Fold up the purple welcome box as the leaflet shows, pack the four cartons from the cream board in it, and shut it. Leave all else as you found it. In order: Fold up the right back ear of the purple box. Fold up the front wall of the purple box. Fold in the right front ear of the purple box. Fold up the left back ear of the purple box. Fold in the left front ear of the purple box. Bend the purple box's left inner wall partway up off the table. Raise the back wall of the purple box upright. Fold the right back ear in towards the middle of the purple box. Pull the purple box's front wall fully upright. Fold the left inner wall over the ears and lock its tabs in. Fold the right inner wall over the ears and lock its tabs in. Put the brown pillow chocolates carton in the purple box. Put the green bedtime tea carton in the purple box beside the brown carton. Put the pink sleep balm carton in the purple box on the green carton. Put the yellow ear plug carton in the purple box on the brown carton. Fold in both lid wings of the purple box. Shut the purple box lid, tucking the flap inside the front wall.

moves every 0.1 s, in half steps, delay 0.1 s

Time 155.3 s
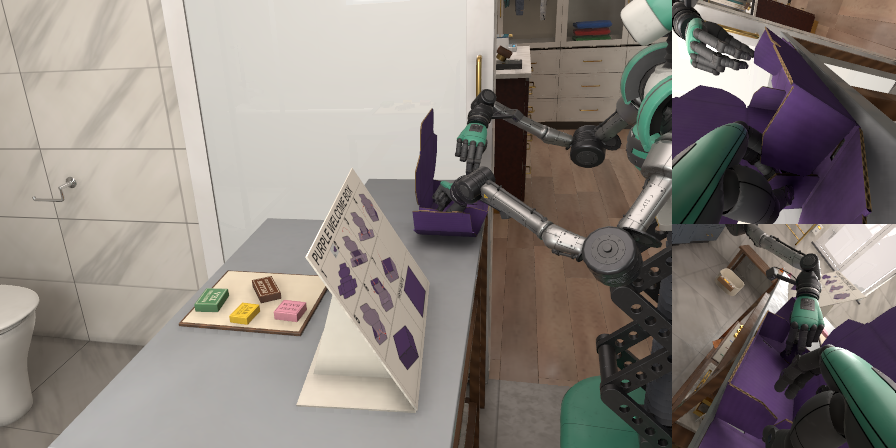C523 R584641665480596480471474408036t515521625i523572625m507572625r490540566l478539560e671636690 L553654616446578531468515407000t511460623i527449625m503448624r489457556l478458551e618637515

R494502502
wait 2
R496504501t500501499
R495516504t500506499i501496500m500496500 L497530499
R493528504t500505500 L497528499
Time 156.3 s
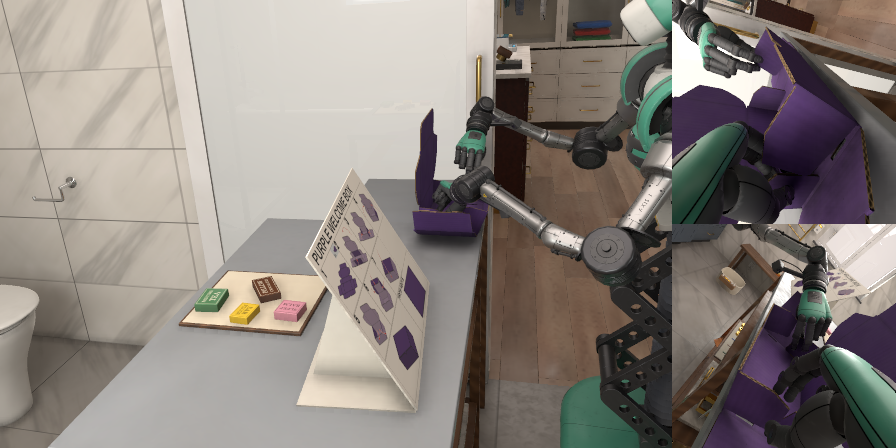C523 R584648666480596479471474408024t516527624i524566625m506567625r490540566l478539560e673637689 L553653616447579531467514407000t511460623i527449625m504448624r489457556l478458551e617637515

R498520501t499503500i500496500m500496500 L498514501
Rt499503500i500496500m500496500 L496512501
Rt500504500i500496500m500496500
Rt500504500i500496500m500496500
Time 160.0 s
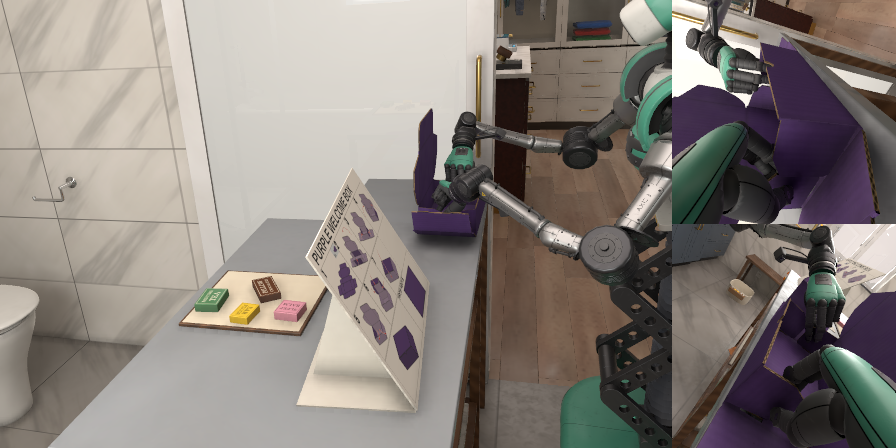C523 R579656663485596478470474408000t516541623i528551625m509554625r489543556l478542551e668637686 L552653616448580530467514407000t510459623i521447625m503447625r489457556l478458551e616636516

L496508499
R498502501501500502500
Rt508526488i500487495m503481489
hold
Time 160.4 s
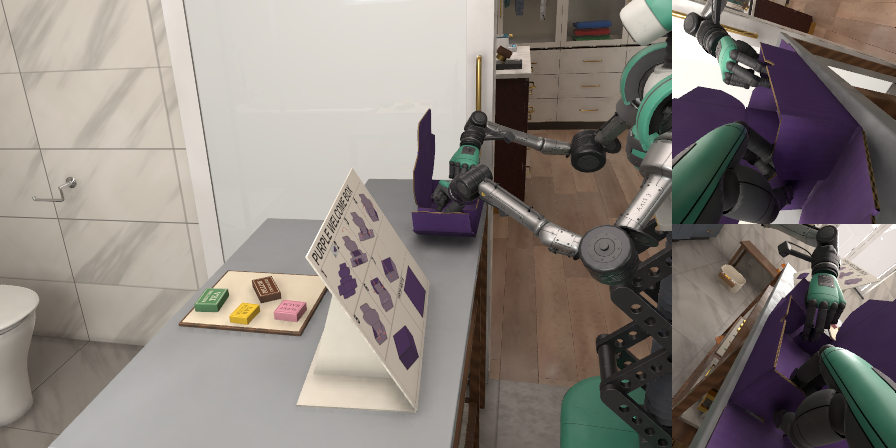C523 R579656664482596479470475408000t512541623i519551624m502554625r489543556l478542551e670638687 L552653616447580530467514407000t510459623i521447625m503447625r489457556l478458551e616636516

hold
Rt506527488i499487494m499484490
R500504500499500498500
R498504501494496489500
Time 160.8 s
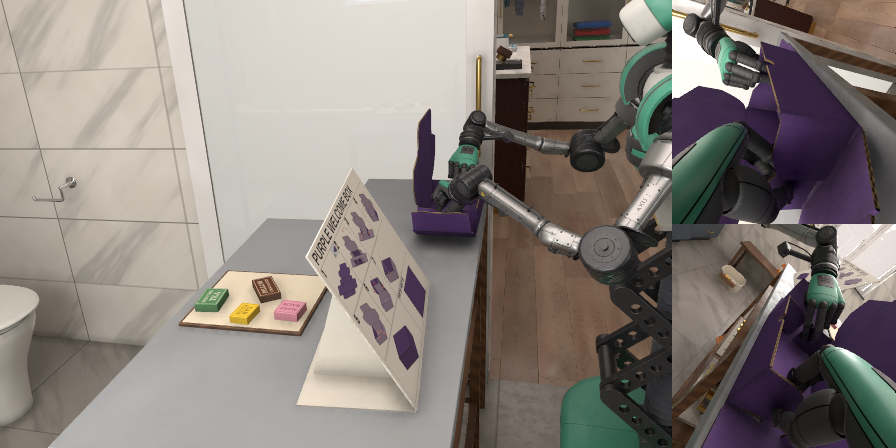C523 R579655664481596479470474408000t514540623i524551625m507554625r489543556l478542551e670638687 L552653616447580530467514407000t510459623i521447625m503447625r489457556l478458551e616636516

R496506501489492480500i495486493
R496508501488492477500 Lt504475488i499514493
R496510501488492475500
R494508502488490475500
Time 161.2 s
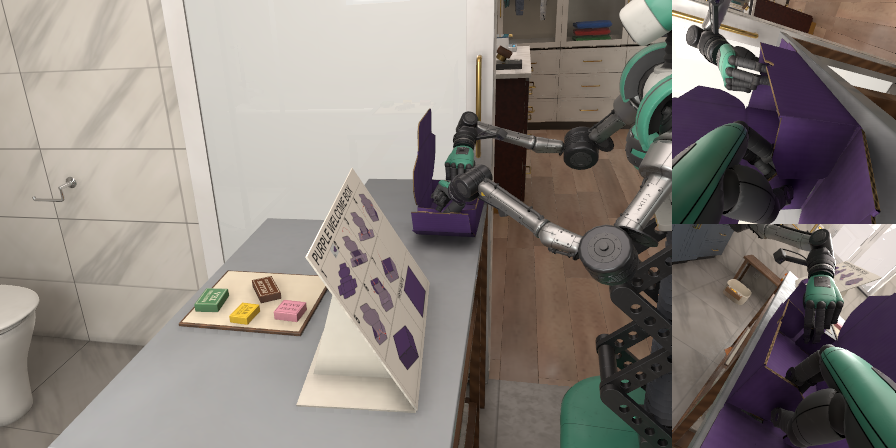C523 R578656664495596472471472409000t514541623i524551625m507554625r489543556l478542551e662634686 L552653616447580530467514407000t510459623i523447625m503447625r489457556l478458551e616636516

R494508502488490477500 Li497511495
R496510501493496484500
hold
hold
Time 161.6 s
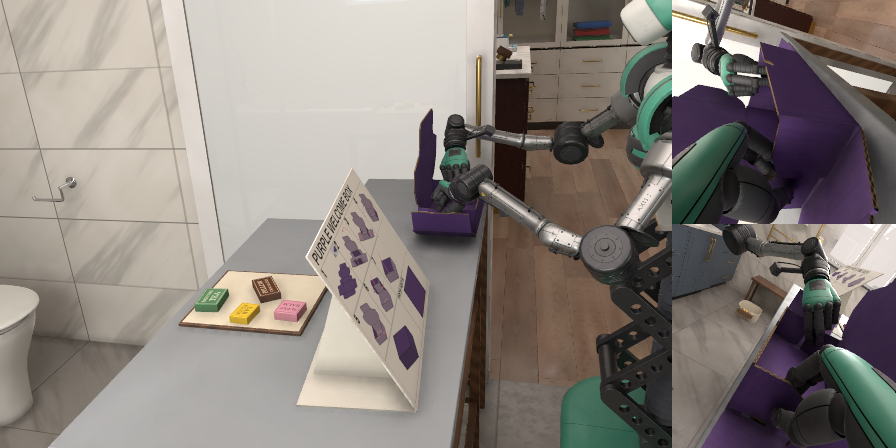C523 R578656664507594466472470409000t514540624i523552625m506554625r490543556l478543550e657630685 L552653616447579530467514407000t510459623i524447625m503447625r489457556l478458551e616636516

R497512499491500497500
R496510495484500497500
R496510493480500498500
R498510492482500497500
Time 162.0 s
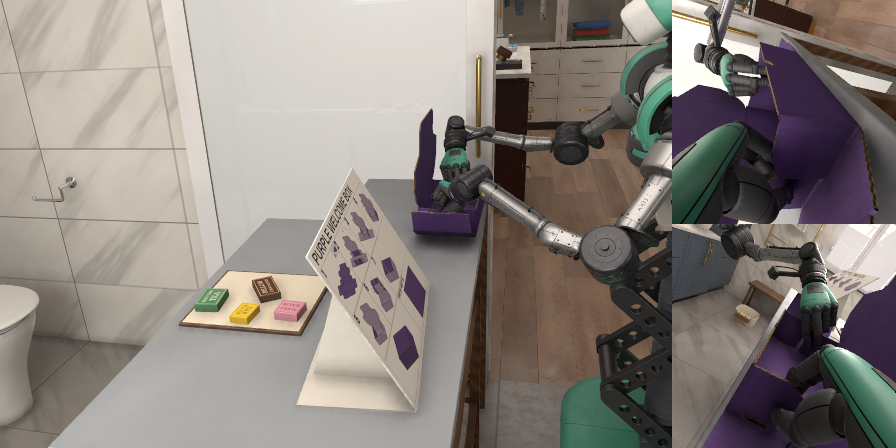C523 R578655663506592461473464411000t514540624i523551625m507554625r490543556l478542549e657631684 L552653616447579530467514406000t510459623i524447625m503447625r489457556l478458551e616636516

R498510494486500496500 L497502503
L497500503
Lt503476488
hold
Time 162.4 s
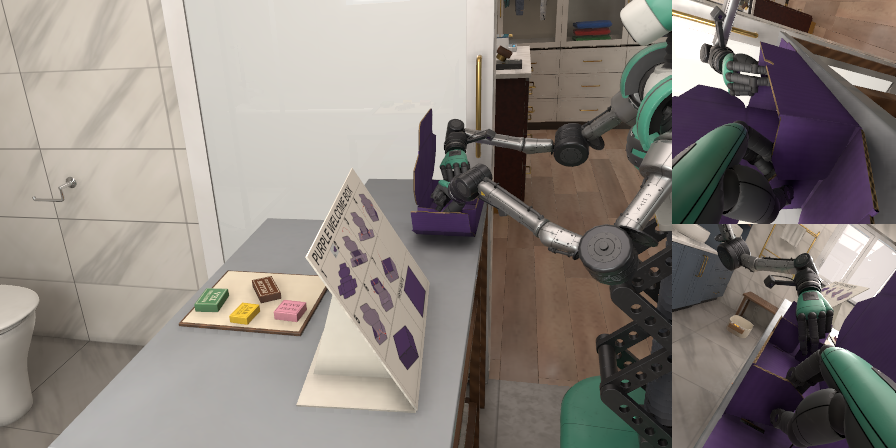C523 R578655663504590457473459413000t514540624i523551625m507554625r490543556l478543549e657632684 L552653616447580530467513406000t510459623i524447625m503447625r489457556l478458551e616636516

hold
Rt506528486i497487493 L498502501t501487495i499506498m501507496
L497500499t500500501i500499500m500501500
Lt500501500m500499500
L496496501t500501500i500498500m500499500
L498488501t500501499m500498499
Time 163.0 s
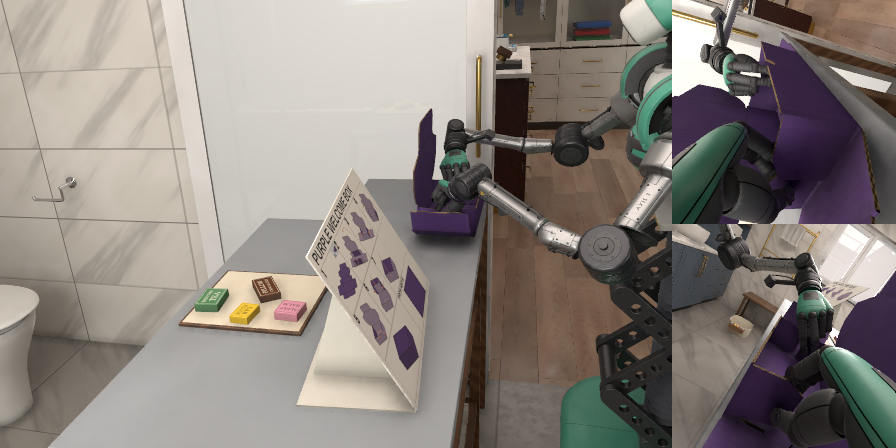C523 R578655663504590456473459413000t515540623i526551624m507554625r490543556l478543549e657632684 L552653616448580530467513406001t510461623i524445626m503445626r489457556l478458551e616636516

L498478501t500502500i500497500m499498500
R499512496t506526488i494486494m498483490 L498454501t502509500i500491500m500491500r500502503l500501503
L497432499501500497500t503515501i500487500m501486500r500501503
L496420487501502489500t504516501i500485500m502484500r500502507l501502506
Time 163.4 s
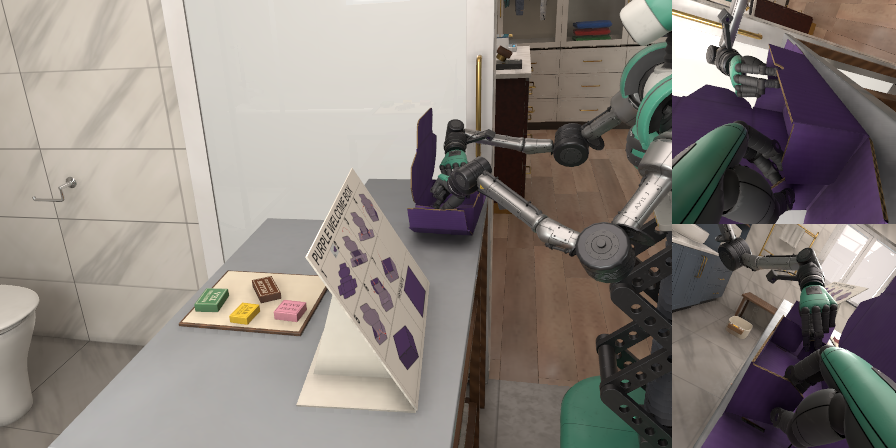C523 R578655662504590456473458413000t515540623i523552625m507554625r490543556l478543549e657632684 L552645616448580530467514407012t511466623i524440625m503439625r490458557l478459552e613633516

L493426471501504479500i500489500m503489500r500500504l501500504
L491438459503506470500r500500503l500500503
L490450451503508465500t501503500i500497500r500500502l500500502
L490458444503508463500
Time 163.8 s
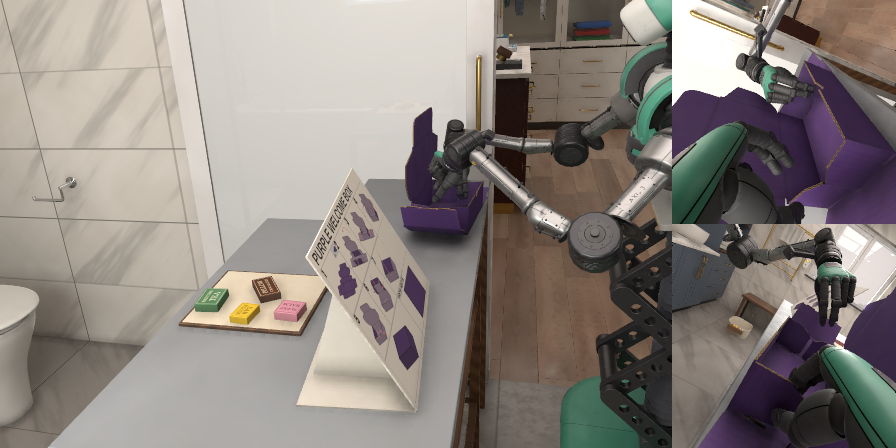C523 R577655662504590456474458413000t514540623i520553625m506553625r490543556l478543550e657632684 L552631609463587533467521408038t514480624i524426625m506426625r490458563l478460557e608627515

L489460440502508461500r500500502
L486466431502508461500r500500502l501500501
L483476421503506463500
L477492411502506468500r500501501
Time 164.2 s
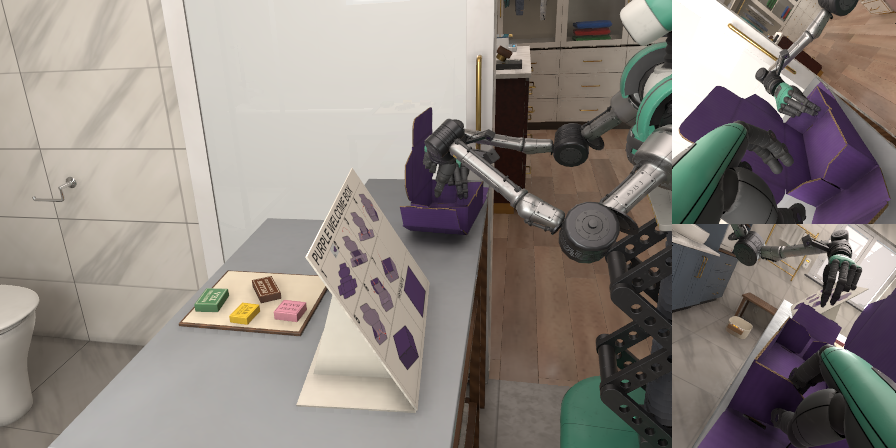C523 R577655662504590456474458413000t514540623i520553625m506553625r490543556l478543550e657632684 L551623593493593537469533411040t515481624i524426625m506426625r490459565l478460559e605622513

L474506407501506472500l500501501
L476526413501504477500
L481544428500504481500
L489564459501502489500
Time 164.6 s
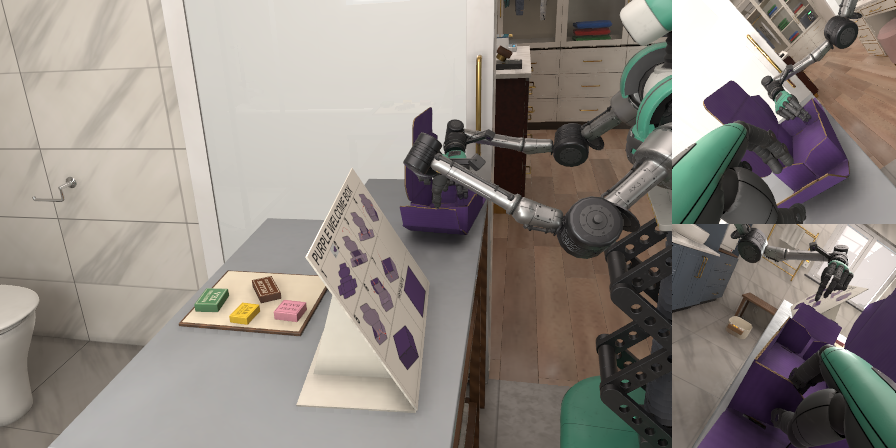C523 R577655662504590456474458413000t514540623i520553625m506553625r490543556l478543550e657632684 L547627575510592539472540413040t515481624i524426625m506426625r490460566l478461559e605620510

L496576489l501500500
L499584504499500498500
L501578510
L501550508
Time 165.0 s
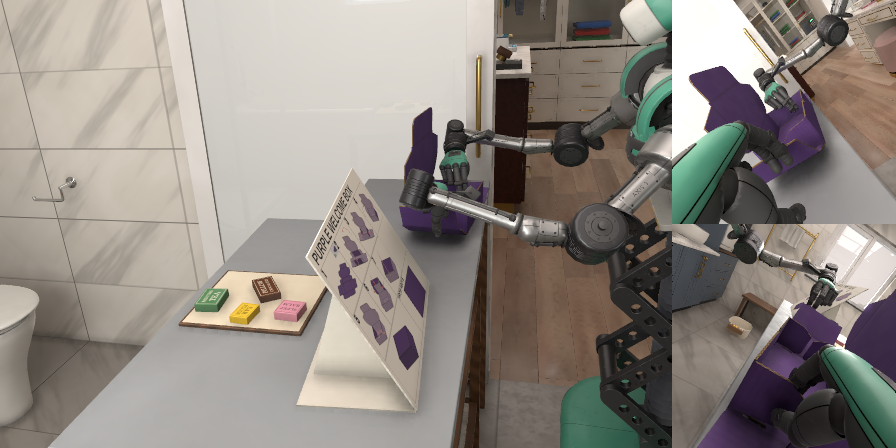C523 R577655662504590456474458413000t514540623i520553625m506553625r490543556l478543550e657632684 L547643575513591539472541413040t515481624i524426625m506426625r490460566l479461559e608624511

L499518503498500501500
Rt505526488i500486494
hold
L499500503
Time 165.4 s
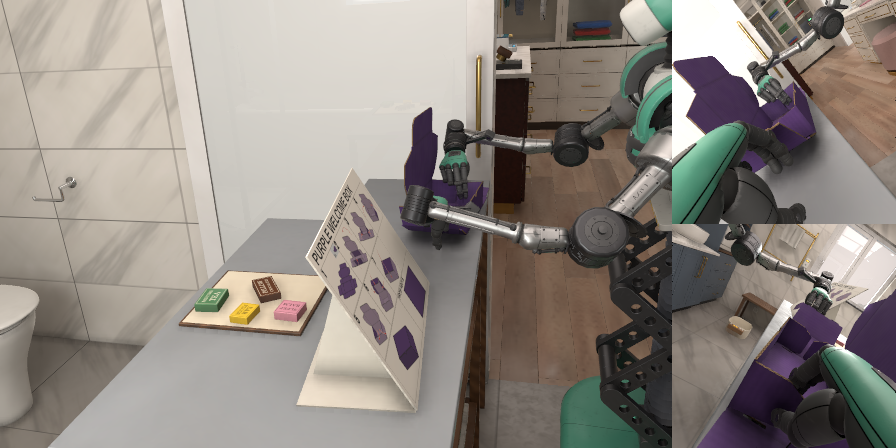C523 R577655662504590456473458413000t514540623i522553625m506553625r490543556l478543550e657632684 L547645575512591539472541413040t515481624i524426625m506426625r490460566l479461559e608625511

R501512497499500492500 L497498511502498506500
R501512497503498491500 L498498520506498511500
R501512496506498492500 L497498524506498513500
R501512496506500492500 L495496525508498512500
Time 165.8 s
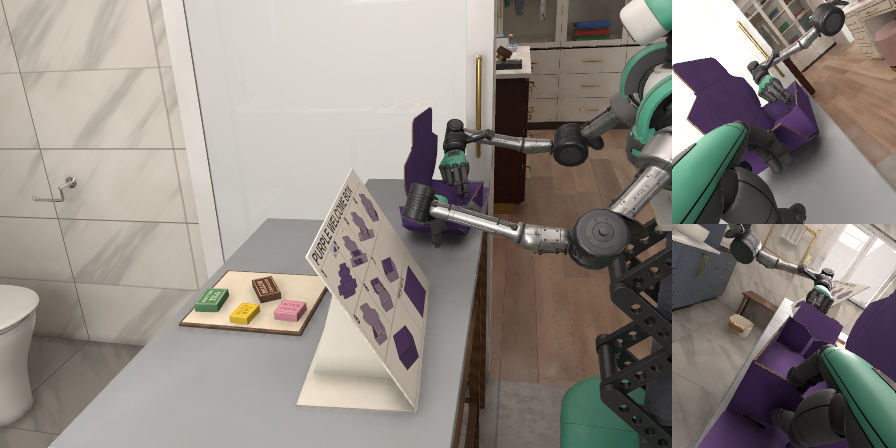C523 R577655662505591458473461412000t514540623i523553625m506553625r490543556l478543550e656631684 L547645577507591541471541414040t515481624i524426625m506426625r490460566l479461559e609626511

L494494533507502508500
L491494543505506503500
L490492547506508498500
L494490546507506496500
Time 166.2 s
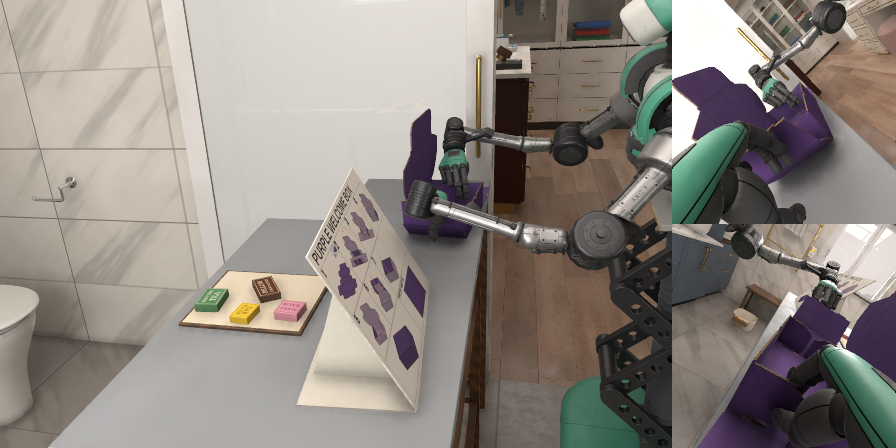C523 R577655662506592461473464411000t514540623i523552625m506553625r490543556l478543550e656631684 L545643586505589546467545417040t515481624i524426625m506426625r490460566l479461559e607627517

L503488543510502497500
L511486541511500496500
L516486541513500494500
L516490541513500494500
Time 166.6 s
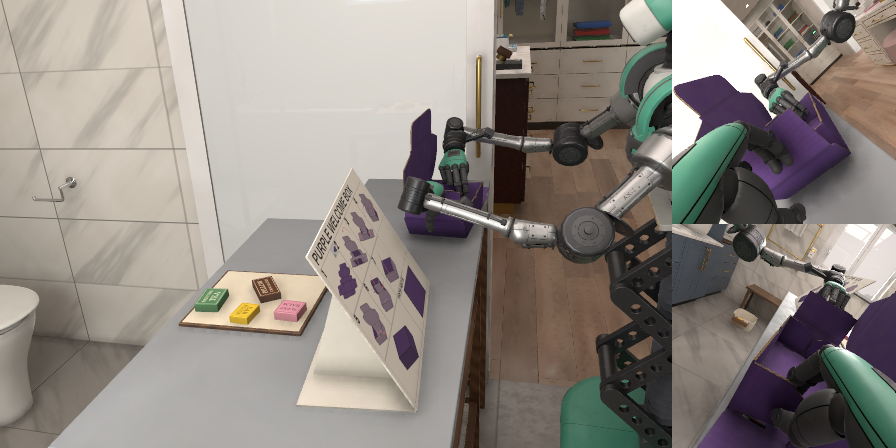C523 R577655662506592461473464411000t514540623i523552625m506553625r490543556l478543550e656631684 L547640595509585552468552421040t515481624i524426625m506426625r490460566l479461559e606628521

L516496543515500495500
L516500543513500496500e506514513
L516508541506502494500
L512514538500504494500
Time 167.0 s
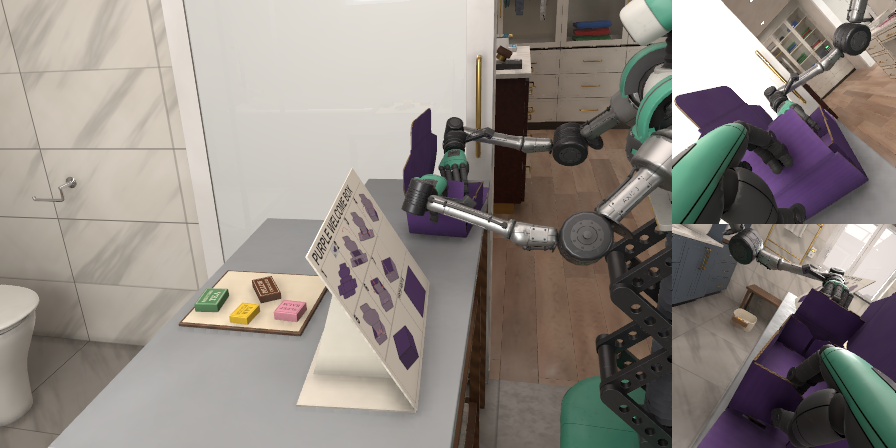C523 R577655662506592461473464411000t514540623i523552625m506553625r490543556l478543550e656631684 L551640604512580559469560426039t515481624i524427625m506426625r490460566l479461559e608631524

L512518536496504495500
Ri498487494m498484489 L512520536491504499500
L512518538485504501500
L512516538480502502500
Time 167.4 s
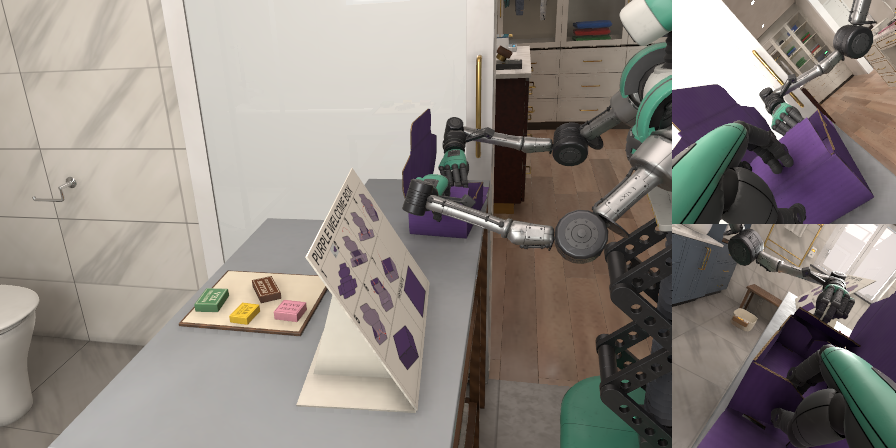C523 R577655662506592461473464411000t515540623i524552625m507553624r490543556l478543550e656631684 L554643611516582554468556424040t515481624i524426625m506426625r490460566l479461559e606631529

L513516534472502505500i500499500
L509516529466504507500i500501500m500499501
L505514522463504508500i500501500
L503514516463502510500
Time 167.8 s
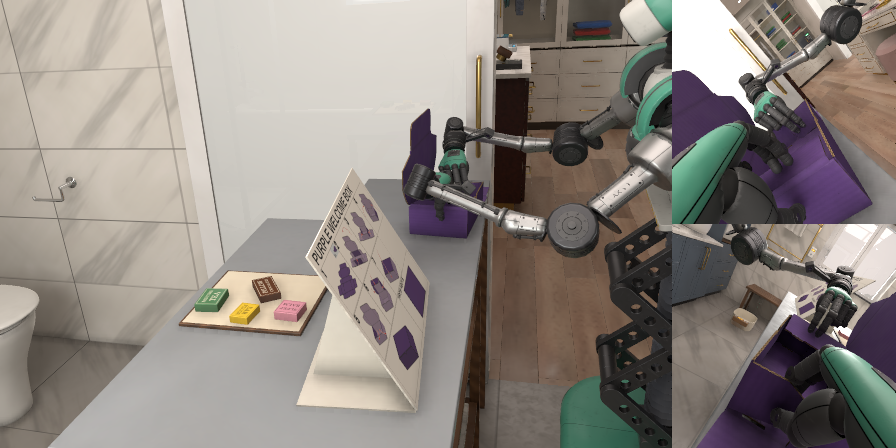C523 R577655662506592461472464411000t515540623i525552625m507553624r490543556l478543550e656631684 L556645616514592538465540415040t515481624i524426625m506425625r490460566l479461559e603627532

L502516512464500512500
L503516510466500513500
L502510506480500509500i500499500
L499504503m500501500
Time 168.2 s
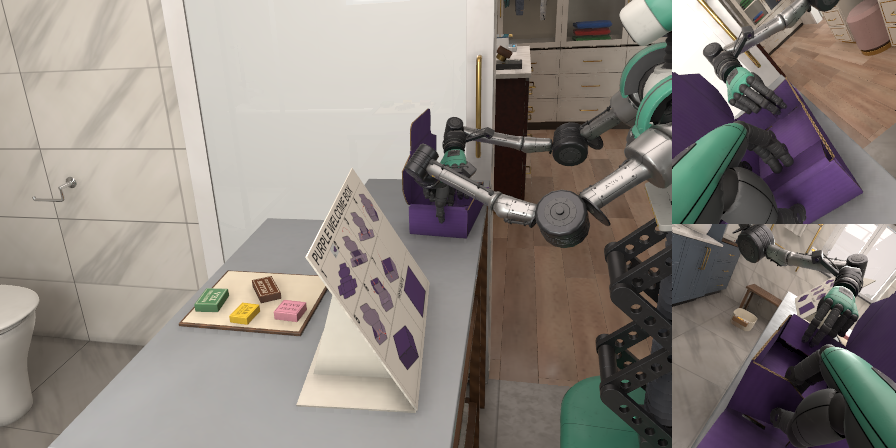C523 R577655662506592461472464411000t515540623i525552625m507553624r490543556l478543550e656631684 L556649617505599513462514409041t515482624i524426625m506425625r490460566l479461559e600623535

L498502501498500501500t500499500
hold
Rt506526488
Li500503500
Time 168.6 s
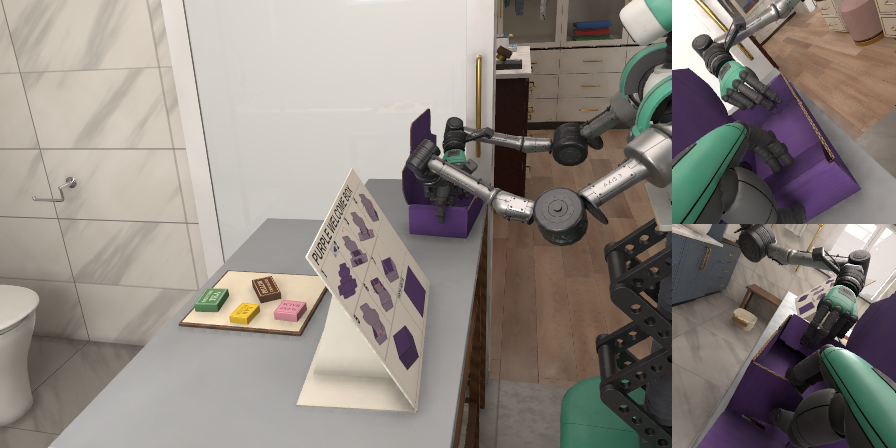C523 R577655662506592461472464411000t515540624i525552625m507553624r490543556l478543550e656631684 L556649617505599513462514409041t515481624i524425625m506425625r490460566l479461559e600623535

L500504500t500500501i500505500
L499508498i499500500
L499506496503500497500t501491499i500502500m500503499r500500499l500500499
L496504495507500496500t501492498m500503499r500500498l500500498
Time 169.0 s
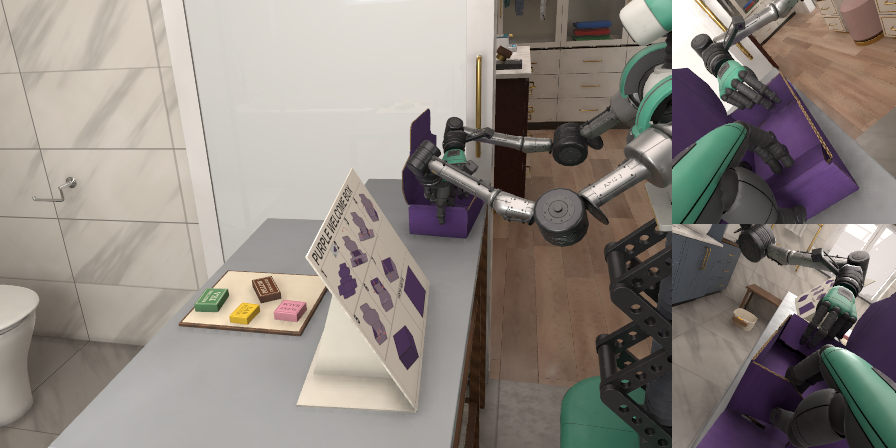C523 R577655662506592461472464411000t515540624i525552625m507553624r490543556l478543550e656631684 L556649616506599514462516409038t515480625i523427625m506426625r490460565l479461559e600624534

L496502493513500496500t501492498i500504499m500505499
L496498493517500494500t500493499i499506499m500505499r500500498
L496498493516500493500t500493499r500499498l500499499
L496498495516500493500t500492499i500505499m500504499l500499498
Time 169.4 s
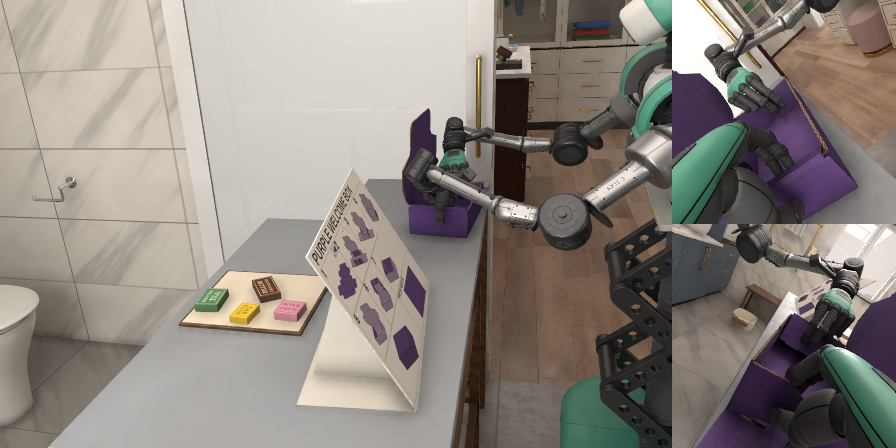C523 R577655662506592461472464411000t515540624i525552625m507553624r490543556l478543550e656631684 L556649615510597524463526411032t515476624i523429625m506429625r490460563l478461557e602626533

L496500495518500492500t500492499i500505499m500504499r500499498
L496500495520500491500t500492499i500506499m500505499
L497500497t500490498i499506499m500505499
Lt500489498i499507499m500506499r500500499l501500499
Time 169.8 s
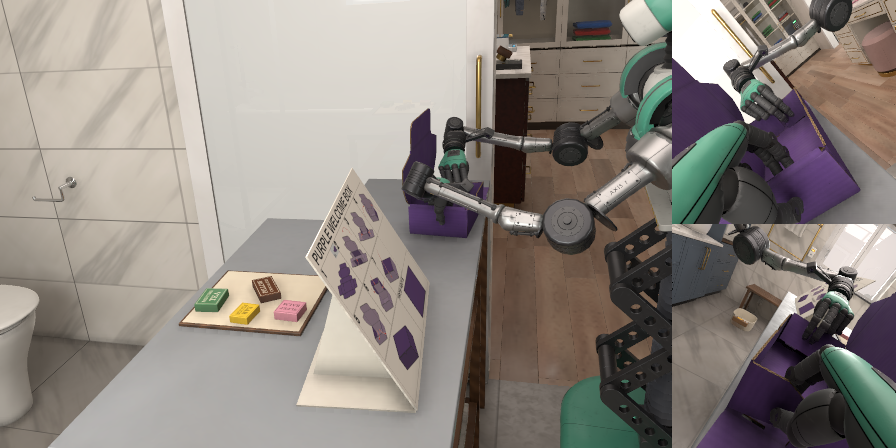C523 R577655662506592461472464411000t515540624i525552625m507553624r490543556l478543550e656631684 L555649615515592536465539415028t515474624i523431625m506431624r490459561l478460556e603628532

L500498500500500500500t501488497i499508498m500506498
Lt501487497i499508498m500507498r500500499
Lt501487497i500508498m499507498r500500499l500500499
L499502503t501487497
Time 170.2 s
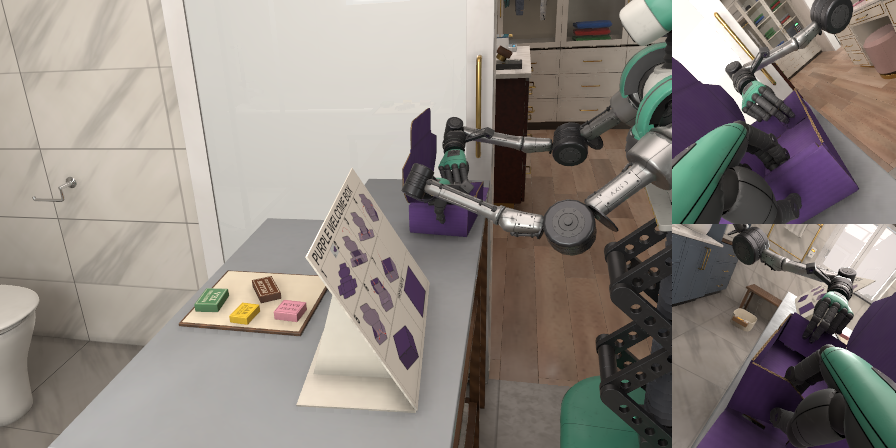C523 R577655662506592461473464411000t515540623i525552625m507553624r490543556l478543550e656631684 L555649614515592536465538415018t515469623i523436624m506436624r490459560l479460555e604628532

Lt501487496i499507498m500506498r500499499
Lt501486496i499508498m500506498r500499499
L501502504498500501500t501485495m500507498r500499499l500499499
L501506504492500502500t501484495i499509498m499507498r500500499
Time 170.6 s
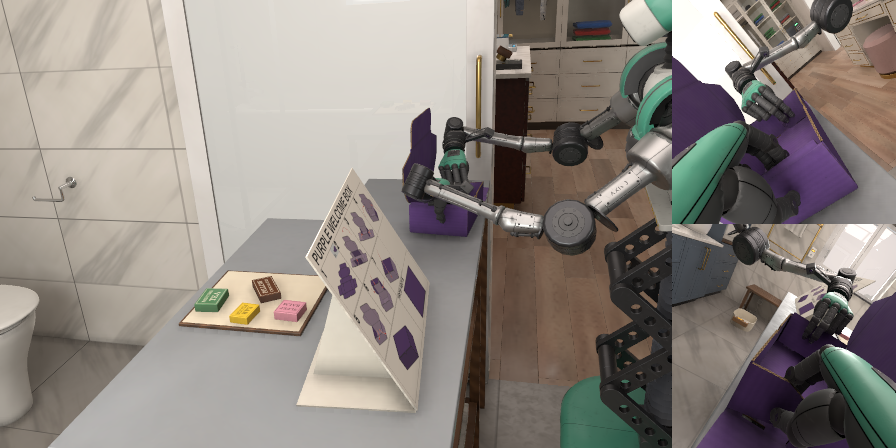C523 R577655662506592461473464411000t515540624i525552625m507553624r490543556l478543550e656631684 L555649614514593535464538415015t515468623i523438624m506438623r490458559l478460554e603628532

L499510504487500504500t502481494i499509497m500508497r500500499
L500514506485500507500t502480493i499510497m500508497r500500499l501500499
L500514506485500507500t502478493i499511497m500509497r500499499
L500518506483500506500t502478492r500499499
